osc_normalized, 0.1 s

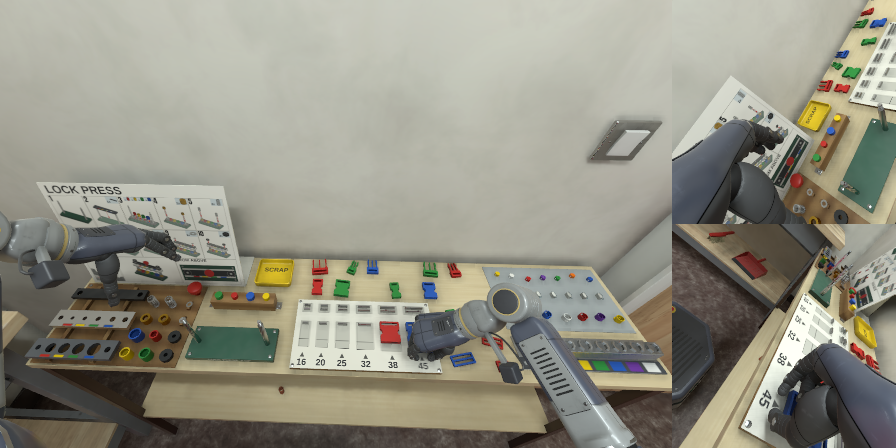R 374 -177 827, 0 0 -100, -1 100 0, 7, tips 16 31 123, 16 63 124, 7 43 70, -10 40 62, -21 40 56. L 409 366 1044, 0 0 -100, -87 50 0, 96, tips 15 12 123, 21 -106 124, 4 -106 125, -13 -107 122, -28 -104 102. Base. Camera 115 4 1481, 71 3 -70, 5 -100 0

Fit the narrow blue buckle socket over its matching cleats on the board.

[0.000, 0.000, 0.000, 0.000, 0.000, 0.000, 0.65, 0.000, 0.000, 0.000, 0.000, 0.000, 0.000, 0.000, 0.000, 0.000, 0.000, 0.000, 0.000, 0.000, 0.000, 0.000, 0.000, 0.000, 0.000, 0.000, 0.000, 0.000, -1.00, 0.000, 0.000, 0.000, 0.000, 0.000, 0.000, 0.000, 0.000, 0.000, 0.000, 0.000, 0.000, 0.000, 0.000, 0.000, 0.000, 0.000, 0.000]
